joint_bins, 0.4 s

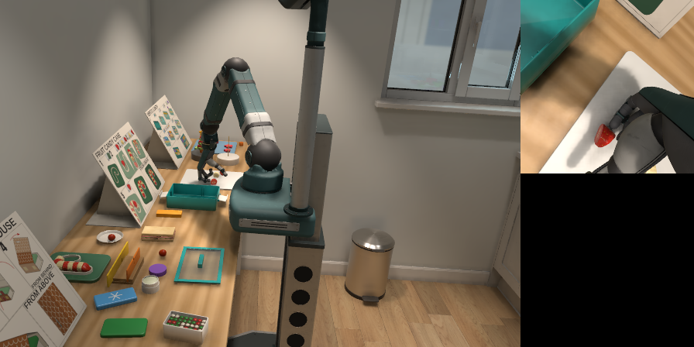R joints 60 40 103 37 -56, 269 -407 891, -60 5 -80, 80 -5 -60, 48, tips 19 -5 124, 16 74 107, 6 44 74. Torso joints 668. Base. Camera 31 1397 1621, 2 -93 -36, -100 -5 6

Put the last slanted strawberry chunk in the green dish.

128 130 127 127 128 140 127 126 128 128 128 128 128 128 128 128 128 128 128
